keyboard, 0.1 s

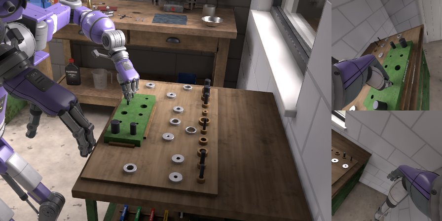R -178 365 498, 0 100 0, 97 0 -22, 96, tips 15 -12 123, 21 106 124, 4 106 125, -13 107 122. L -119 617 1118, 4 100 -3, -60 5 80, 0, tips 15 -39 124, 16 -58 125, 7 -45 66, -10 -42 59. Base. Camera 690, 2 51 86, 100 -4 0

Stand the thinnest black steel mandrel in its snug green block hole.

L> f2 thumb 0 1 0 index 0 -2 0
